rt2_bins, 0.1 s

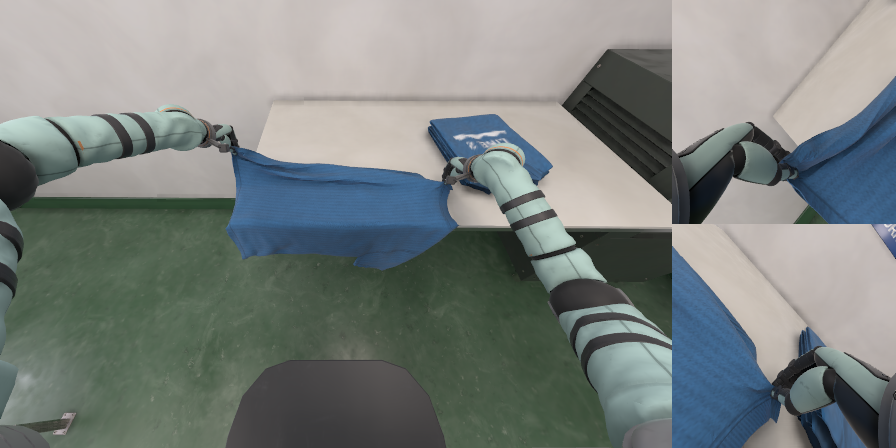R 653 -335 45, 13 -1 -99, 99 -5 13, 0, tips 15 38 102, 19 47 104, 7 44 104. L 732 303 97, 21 -3 -98, -97 13 -21, 0, tips 13 -35 105, 19 -44 106, 3 -38 105. Base. Head 0 45. Camera 161 0 520, 58 0 -82, 0 -100 0

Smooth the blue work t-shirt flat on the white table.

0 122 128 124 128 130 130 255 128 128 128 128 127 127 128 128 128 127 128 120 129 130 128 255 128 128 128 128 128 128 128 128 128 128 128 128 128 128
